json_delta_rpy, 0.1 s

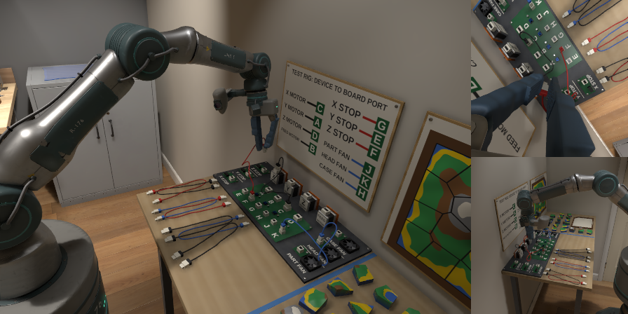R 602 381 170, 14 -22 -97, -86 46 -23, 12. Base. Camera 431 -500 628, 9 87 -49, 100 -8 5

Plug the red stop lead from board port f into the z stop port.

{"arm": {"position": {"x": 4.3, "y": 15.0, "z": -5.7}, "rotation": {"roll": 4.4, "pitch": -1.2, "yaw": -3.4}, "grip": 0.00}}
